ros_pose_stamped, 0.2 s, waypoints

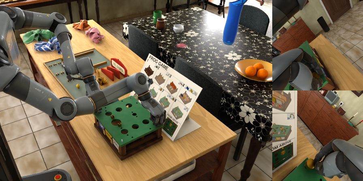R 685 -249 129, -1 0 -100, 53 -85 -1, 0, tips 18 55 119, 25 62 124, 6 44 119, -13 41 59. L 424 -58 127, 0 -1 -100, -24 97 -1, 11, tips 15 -37 122, 25 -58 122, 6 -71 125, -14 -43 57. Base. Camera 326 -1125 983, 23 78 -58, 96 -29 -1
right_pose: {position: {x: 0.6845, y: -0.2488, z: 0.1288}, orientation: {x: -0.962, y: -0.274, z: 0.005, w: 0.003}}
right_gripper: {position: 0.0000}
right_thumb: {thumb_x: 0.0180, thumb_y: 0.0548, thumb_z: 0.1186}
right_index: {index_x: 0.0248, index_y: 0.0616, index_z: 0.1239}
right_middle: {middle_x: 0.0056, middle_y: 0.0437, middle_z: 0.1185}
right_ring: {ring_x: -0.0133, ring_y: 0.0407, ring_z: 0.0586}
left_pose: {position: {x: 0.4239, y: -0.0582, z: 0.1274}, orientation: {x: -0.118, y: 0.993, z: -0.004, w: 0.001}}
left_gripper: {position: 0.0114}
left_thumb: {thumb_x: 0.0147, thumb_y: -0.0368, thumb_z: 0.1218}
left_index: {index_x: 0.0246, index_y: -0.0582, index_z: 0.1220}
left_middle: {middle_x: 0.0056, middle_y: -0.0711, middle_z: 0.1248}
left_ring: {ring_x: -0.0136, ring_y: -0.0429, ring_z: 0.0567}
base: {forward: 0.0000, left: 0.0000, turn_left: 0.000}

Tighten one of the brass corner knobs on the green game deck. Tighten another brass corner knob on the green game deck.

right_pose: {position: {x: 0.6854, y: -0.2473, z: 0.1286}, orientation: {x: -0.961, y: -0.277, z: 0.006, w: 0.003}}
right_gripper: {position: 0.0189}
right_thumb: {thumb_x: 0.0170, thumb_y: 0.0248, thumb_z: 0.1236}
right_index: {index_x: 0.0258, index_y: 0.0716, index_z: 0.1249}
right_middle: {middle_x: 0.0056, middle_y: 0.0717, middle_z: 0.1245}
right_ring: {ring_x: -0.0133, ring_y: 0.0407, ring_z: 0.0666}
left_pose: {position: {x: 0.4247, y: -0.0570, z: 0.1275}, orientation: {x: -0.118, y: 0.993, z: -0.002, w: 0.001}}
left_gripper: {position: 0.0127}
left_thumb: {thumb_x: 0.0145, thumb_y: -0.0360, thumb_z: 0.1217}
left_index: {index_x: 0.0246, index_y: -0.0590, index_z: 0.1220}
left_middle: {middle_x: 0.0056, middle_y: -0.0718, middle_z: 0.1247}
left_ring: {ring_x: -0.0135, ring_y: -0.0430, ring_z: 0.0568}
base: {forward: 0.0000, left: 0.0000, turn_left: -0.001}
